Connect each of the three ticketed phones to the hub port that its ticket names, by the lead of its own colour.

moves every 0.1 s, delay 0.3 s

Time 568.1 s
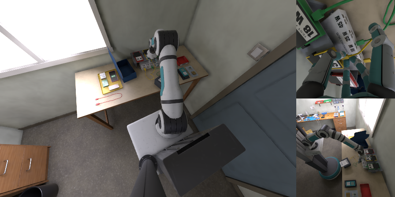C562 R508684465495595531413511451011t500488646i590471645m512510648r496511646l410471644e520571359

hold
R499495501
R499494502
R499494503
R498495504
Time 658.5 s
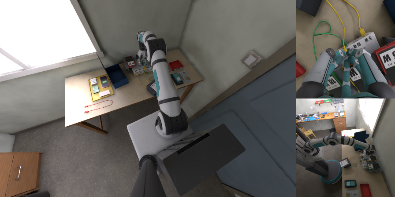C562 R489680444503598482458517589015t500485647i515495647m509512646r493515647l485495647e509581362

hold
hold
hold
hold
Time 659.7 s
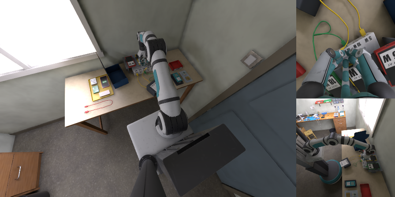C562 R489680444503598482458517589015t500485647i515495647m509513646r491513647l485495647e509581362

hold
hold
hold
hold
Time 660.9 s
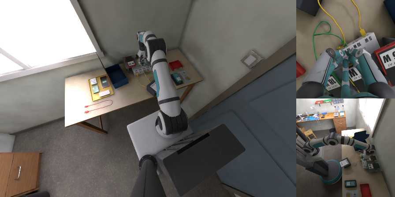C562 R489680444503598482455517588017t500484647i516495647m509513646r491513647l485495647e509580362

R503499486505477501500i501500500
R503500485505473502500
R503501483505471502500
R504503482505470502500
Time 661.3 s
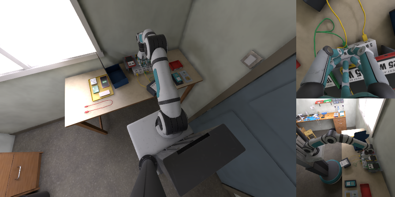C562 R490680440505599489435512575027t500478647i521493647m513518646r487518647l479493647e509571357

R505506481504469502500
R505508480504467502500
R505509480504465502500
R505510480503466502500
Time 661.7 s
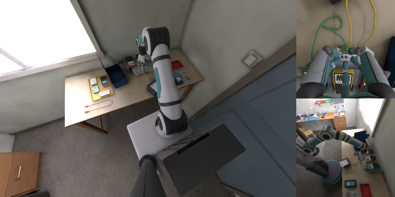C562 R491681433505600498409505541028t500478647i521493647m513518646r487518647l479493647e510561351

R505511480503468502500
R505510483503473502500
R504507486502478502500
R503505490501484501500
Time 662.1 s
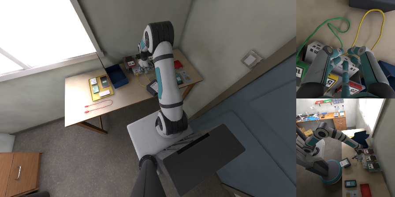C562 R492686425501600505400502493028t500478647i521493647m513518646r487518647l479493647e511556347

R502503494501490501500
hold
hold
R501499499500500500500
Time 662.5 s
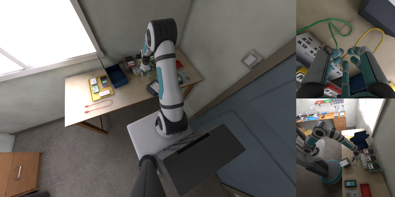C562 R493689421497600508406500465028t500478647i521493647m513518646r487518647l479493647e512554346

hold
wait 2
R500502499502500501500
R499506498503500501500
R500510498502500501500
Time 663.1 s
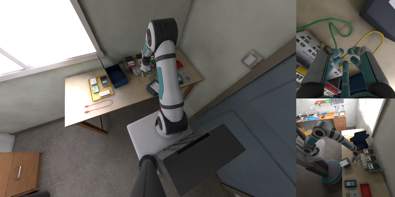C562 R494689420496600508408500462028t500478647i521493647m513518646r487518647l479493647e513554345

R500512499
R501511500
R501508500t500502500i498500500m499499500r501498500l502501500
R501505499t500505500i495501500m497496500r503496500l505502500
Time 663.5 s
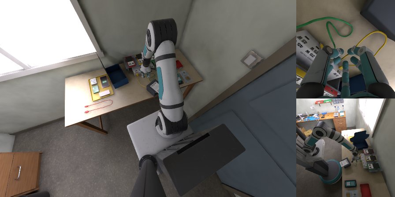C562 R493693420495599511408500462028t500478647i521493647m513518646r487518647l479493647e512555347

R500502499t500505500l505502500
Rt500505500i495502500m497496500r504495500l506502500
Rt500504500i496502500m497496500
Rt500504498i495502498m497496498r503495497l506502497
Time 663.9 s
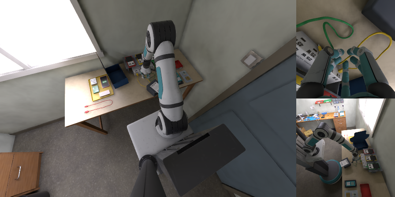C562 R493696420495599511408500462021t500482647i518494647m511515647r489515647l482494647e512557348

Rt500501500i498501500m499499500r501499500l502500500
Rm499499500
R501498499r500501501l499500501
R501488497501501500500
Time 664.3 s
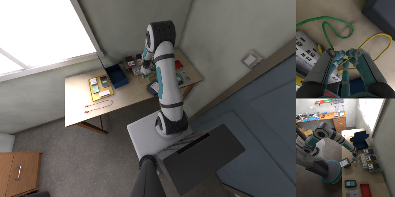C562 R493696420495599511408500462011t500487646i513496646m508512646r492511646l488496646e512557348

R500477494501503500500
R497469491501506501500
R495468488500508501500
R492472486500511500500
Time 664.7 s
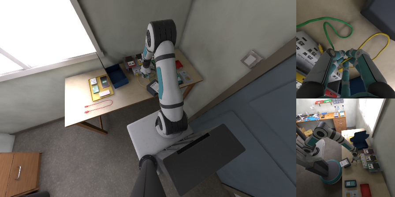C562 R493692419495599512407500463013t500486647i514496647m508512647r492512647l487496647e512553345

R490480484499515499500
R488487483498516500500
R488491484498516500500
R488494484498516500500
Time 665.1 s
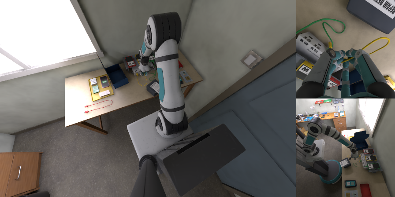C562 R490681414497599513403500476012t500486647i514496647m508511646r492512647l487496647e512547338

R488495484498516500500
R489495485498515500500
R491495487498513500500
R495497492499508501500
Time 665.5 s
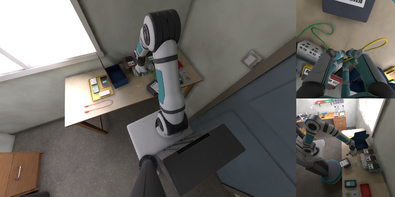C562 R484678406500599510400500503012t500486647i514496647m508511646r492512647l487496647e509543332

hold
hold
R502499500500500500500
hold
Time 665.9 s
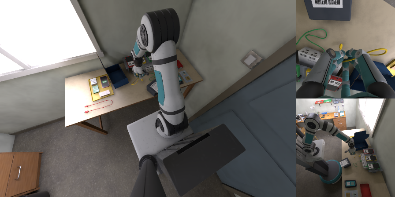C562 R481677403501600509401500516012t500486647i514496647m508511646r492512647l487496647e508542331

hold
hold
hold
hold
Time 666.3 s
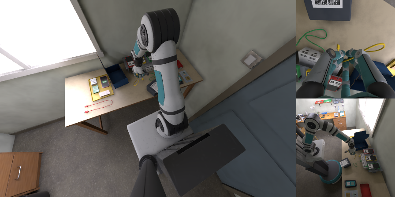C562 R482676403501600509401500516012t500486647i514496647m508511646r492512647l487496647e508542330

hold
hold
hold
hold
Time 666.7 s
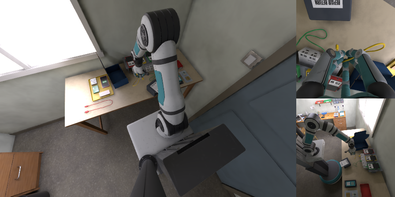C562 R482676403501600509401500516012t500486647i514496647m508511646r492512647l487496647e508542330

hold
R498499496500507500500
R495500492499514500500
R494500489499518500500
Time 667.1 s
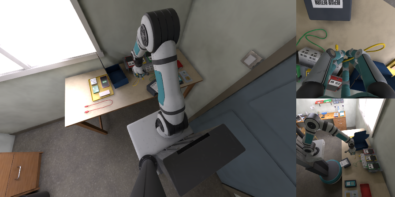C562 R482676403501600509401500516012t500486647i514496647m508511646r492512647l487496647e508542330

R495500489499519501500
R495499489499519501500
R494499489498519501500
R494500489499519501500
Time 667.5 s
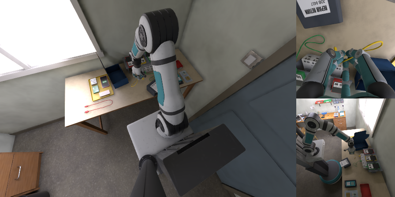C562 R479677399503600507408500540012t500486647i514496647m508511646r492512647l487496647e507542329

R495500489499518501500
R495500489499518501500
R494499489499519501500
R494500489499519501500
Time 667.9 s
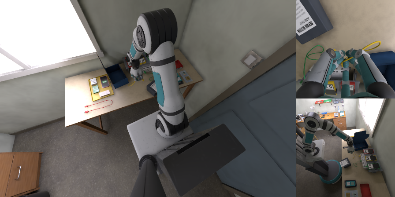C562 R476677395503600504423500564012t500486647i514496647m508511646r492512647l487496647e506541328

R495500489499519501500
R495500489499518501500
R494500489499518502500
R495500489500519502500
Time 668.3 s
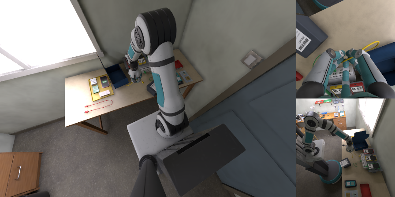C562 R473677390503600502444500583012t500486647i514496647m508511646r492512647l487496647e504541327

R495500489500519501500
R495501488499519501500
R494501489499519501500
R495500489500518501500
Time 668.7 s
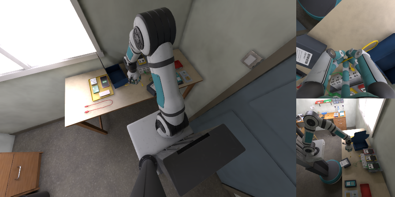C562 R471678386502600501466499594012t500486647i514496647m508511646r492512647l487496647e504540325

R495500489500518501500
R495501489500519502500
R494502489500519502500
R495501489500519501500
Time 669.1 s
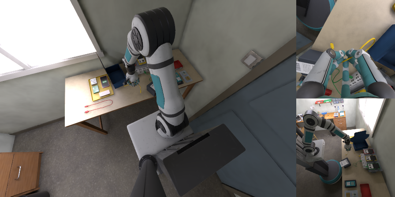C562 R467678381501600500497500600012t500486647i514496647m508511646r492512647l487496647e503539323

R495501489500518501500
R495502488500518501500
R495502488500519501500
R495502489500519501500
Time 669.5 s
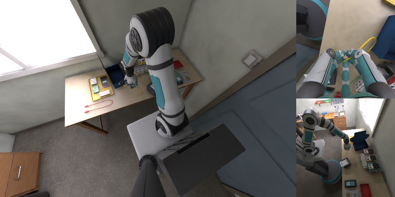C562 R465679377499600500522500598012t500486647i514496647m508511646r492512647l487496647e502539322

R494502489500519501500
R494502489500519501500
R494502489501518500500
R493502488501518500500
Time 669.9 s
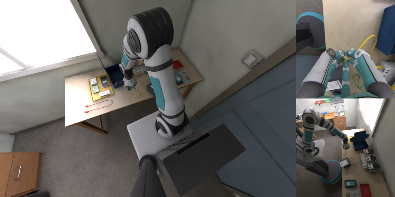C562 R462681372498600501551500586012t500486647i514496647m508511646r492512647l487496647e501538320

R493503488501519501500
R493504489500519501500
R492504490501519501500
R490504490501519501500
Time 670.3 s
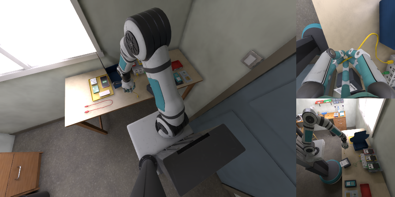C562 R458682367498600503573500569012t500486647i514496647m508511646r492512647l487496647e499538318

R489505489501519501500
R488506490502519502500
R486507490502518502500
R484509490502518501500
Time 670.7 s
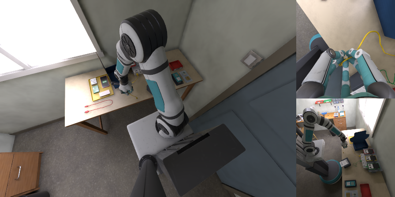C562 R453684363498600504589500545012t500486647i514496647m508511646r492512647l487496647e496539317

R483510491502519501500
R484509492502518501500
R486507493502515501500
R491504496502509500500
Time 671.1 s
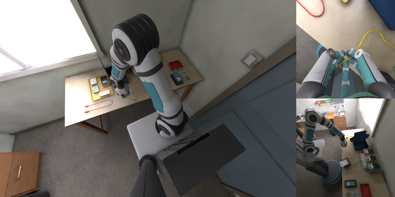C562 R446689359498600508598500519012t500486647i514496647m508511646r492512647l487496647e490541316

hold
hold
R502498500
hold
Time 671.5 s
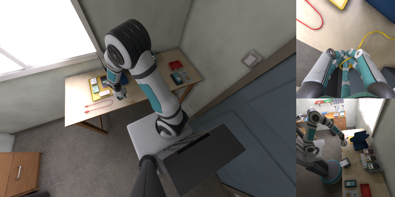C562 R442691357500599511600500505012t500486647i514496647m508511646r492512647l487496647e486543316

hold
hold
R502499500
hold
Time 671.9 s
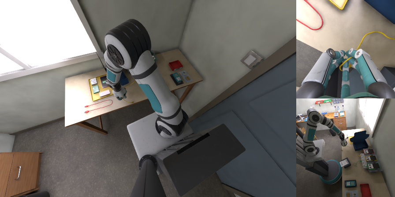C562 R442691357500599511600500505012t500486647i514496647m508511646r492512647l487496647e486543316

hold
hold
R504501492500505500500
R506505485499509500500
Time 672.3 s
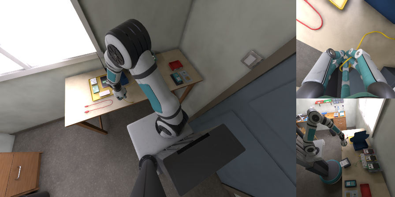C562 R442691357500599511600500505012t500486647i514496647m508511646r492512647l487496647e486543316

R505512487498510501500
R503518494497508501500
R501521500497506500500
R499520502497505500500
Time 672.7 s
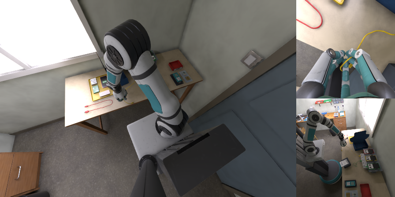C562 R444693353500600509600500495012t500486647i514496647m508511646r492512647l487496647e485543316

R500512501
hold
hold
hold
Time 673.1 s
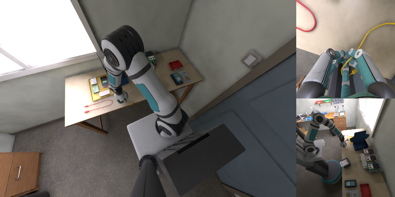C562 R443702353501600505599500487012t500486647i514496647m508511646r492512647l487496647e481549320

hold
hold
hold
hold
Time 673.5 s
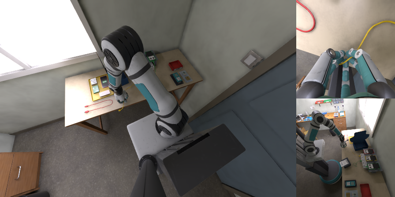C562 R443701353501600506599500488012t500486647i514496647m508511646r492512647l487496647e481549320

hold
hold
hold
hold
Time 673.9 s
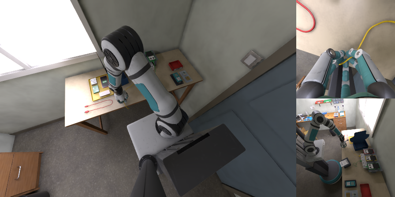C562 R443701353501600506599500488012t500486647i514496647m508511646r492512647l487496647e481549320

hold
hold
hold
hold
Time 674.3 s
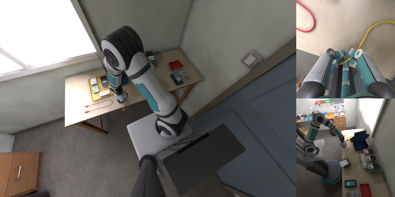C562 R443701353501600506599500488012t500486647i514496647m508511646r492512647l487496647e481549320

hold
hold
hold
hold
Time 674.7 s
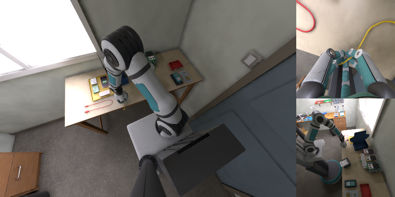C562 R443701353501600506599500488012t500486647i514496647m508511646r492512647l487496647e481549320

hold
hold
R501501501499500500500
R500503502499499500500
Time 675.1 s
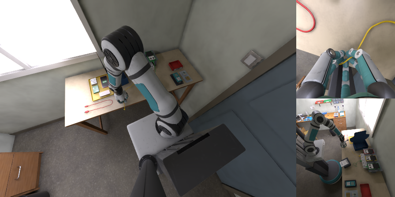C562 R443701353501600506599500488012t500486647i514496647m508511646r492512647l487496647e481549320

R499505503498498501500
R498507504498497501500
R498507505498496501500
R498507505498496500500
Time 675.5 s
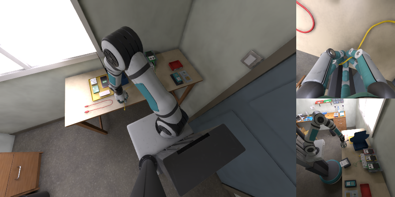C562 R443703354500600504599500489012t500486647i514496647m508511646r492512647l487496647e480550322

R498505506498496500500
R499503505499497500500
R499503504500498500500
R500503503500498500500
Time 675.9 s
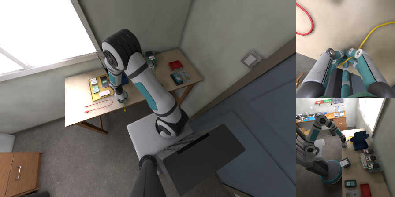C562 R442706356500600501600500494012t500486647i513496647m508511646r492512647l487496647e479553324

R500503502l500498500
Ri501499500m501500500
hold
Ri502499501l499499501
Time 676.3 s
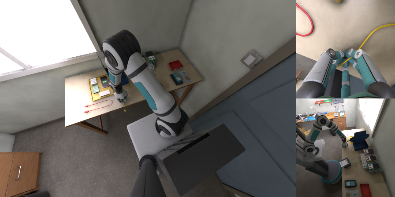C562 R441706358500600500600500498011t500487646i512496646m508511646r492511646l487497646e478554326

Rt500496501i504498501m503502501r499502501l497498501
Rt500492501i508497501m505506501r496506501l493497501
R501504501t500487501i512496501m508510501r493510501l488495501
Rt500484501i515495501m509512501r491513501l485494501
Rt500485501i514495501m509512501r491513501l485494501
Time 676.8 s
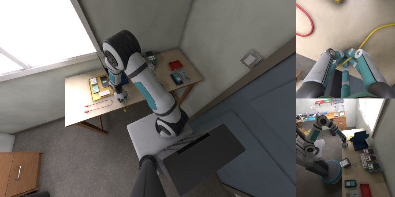C562 R441706358500600500600500498013t500485646i514495646m509512646r491511646l486496646e478554326

Rt500488501i512496501m508510501r493511501l488496501
Rt500494501i506498501m503505501r497505501l494498501
Rt500504500i495502499m497496499r503495499l505502499
R502502498t500509498i488504497m492490497r507490497l512505497
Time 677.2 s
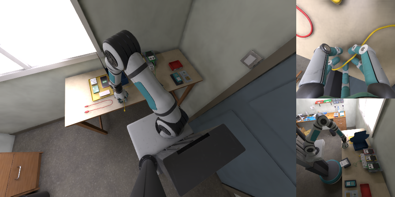C562 R440706358500600500600500498039t500472645i526491645m516522645r484522645l474491645e478554326

R502500498t500511498i486505496m491488496r509488496l514505496
R503494498t500508498
R502488498r503496498
R502485499t500494503i508497504m506508504r494508504l491497504
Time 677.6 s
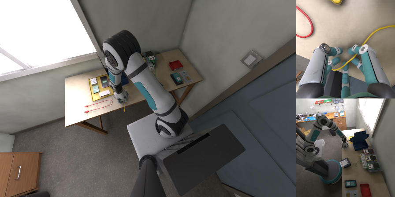C562 R441707358500600500600500498023t500478644i518494643m511515643r489515643l482494643e478554326

R502490499l490497505
R501496500m506508504r494508504
Ri504499502
R501499500r499501501
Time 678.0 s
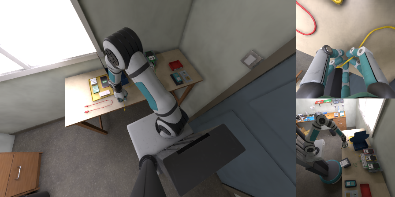C562 R441702358500600500600500498027t500477646i520493645m512517645r488517645l480493645e480551324

hold
hold
hold
hold
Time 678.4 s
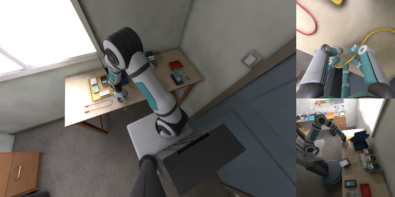C562 R441702358500600500600500498034t500475646i523492647m515520646r485520646l477492647e480551324

R501504499t500498500i502499500m501501500r499501500l498499500
R501508500m501502500
R500510500500498496500t500495500i505498500m503504500r497504500l495498500
R500510500500496493500t500499500i502500500m501502500r499502500l498499500
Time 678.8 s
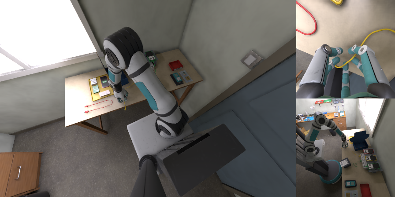C562 R441703358500600500600500498035t500475646i524492647m515520646r485520647l476492647e480552324

R502507499t500496500i504499500m503504500r497504500l496499500
Rt500497501m501502500r499502500
R506504500500500499500t500492501i507497500m503504500r497504500l493498500
R507504499t500489502i509497501m503505501r497505500l491497501
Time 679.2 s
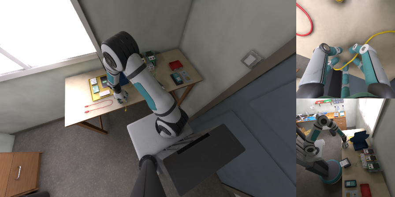C562 R441706358506600500600494501041t500473645i527492646m517523646r483523647l473491646e477555325

R507503499t500489502i509497501r497504500l490497501
R506502499t500489502i508498501
R504499499m501501500l493499501
R503496499t500491502i505499500
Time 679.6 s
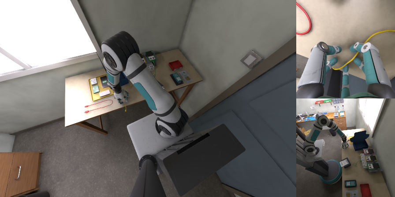C562 R442706358506600500600494502050t500468645i532489646m520527647r480527647l469489646e477555325

R502496500t500495502i501500500m500499500r501499500l499500500
R502497500t500505499i493502498m497495498r504495498l507502498
Rt500511497i487504496m494491496r506491496l513504496
Rt500502499i499500500m501501500r499501500l501500500
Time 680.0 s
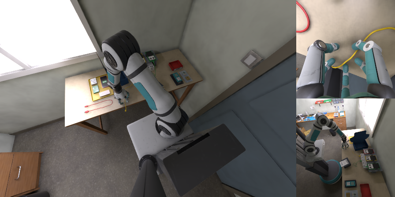C562 R443705358507600500600493501059t500459647i538488647m521529647r479529647l461488647e478554325

Rt500499500i502499501m502503501l498499501
R501497499t500498501i504499502m504506502l496499502
R501495499500499501500m502503501r498503501
R501493499500498501500
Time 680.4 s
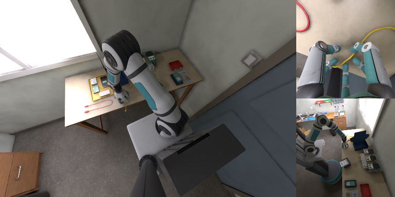C562 R443705358507600500600493501049t500465645i532490645m518525645r482525645l468490645e478554325

R502492499500498501500
R502491499500498501500
R502490498500498501500
R501488497500497501500
